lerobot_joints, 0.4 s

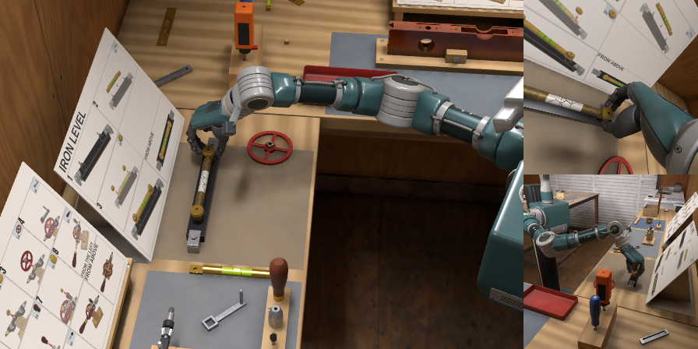R joints 83 15 -63 60 50 -76 33, 745 -27 61, 0 0 -100, 99 11 0, 26, tips 14 27 125, 24 69 126, 7 68 126, -10 42 56, -22 41 51. Torso joints 563. Base. Camera 29 1102 1426, 31 -60 -74, -89 -45 -1
{"j1.pos": 82.5, "j2.pos": 15.1, "j3.pos": -63.3, "j4.pos": 60.1, "j5.pos": 50.3, "j6.pos": -75.8, "j7.pos": 33.1, "grip.pos": 28, "thumb_x.pos": 14.0, "thumb_y.pos": 26.9, "thumb_z.pos": 124.9, "index_x.pos": 24.2, "index_y.pos": 69.2, "index_z.pos": 125.7, "middle_x.pos": 6.6, "middle_y.pos": 67.6, "middle_z.pos": 125.6, "ring_x.pos": -10.2, "ring_y.pos": 41.7, "ring_z.pos": 56.1, "little_x.pos": -21.8, "little_y.pos": 41.4, "little_z.pos": 51.1, "t1.pos": 562.6, "forward.pos": 0.0, "left.pos": 0.0, "turn_left.pos": 0.0}

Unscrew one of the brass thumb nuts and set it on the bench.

{"j1.pos": 85.1, "j2.pos": 6.3, "j3.pos": -66.1, "j4.pos": 52.1, "j5.pos": 36.6, "j6.pos": -90.8, "j7.pos": 65.8, "grip.pos": 7, "thumb_x.pos": 15.6, "thumb_y.pos": 36.7, "thumb_z.pos": 122.6, "index_x.pos": 23.3, "index_y.pos": 62.3, "index_z.pos": 124.7, "middle_x.pos": 6.1, "middle_y.pos": 63.0, "middle_z.pos": 124.1, "ring_x.pos": -10.2, "ring_y.pos": 39.9, "ring_z.pos": 65.7, "little_x.pos": -20.9, "little_y.pos": 38.7, "little_z.pos": 59.8, "t1.pos": 562.5, "forward.pos": -0.1, "left.pos": 0.1, "turn_left.pos": 0.0}
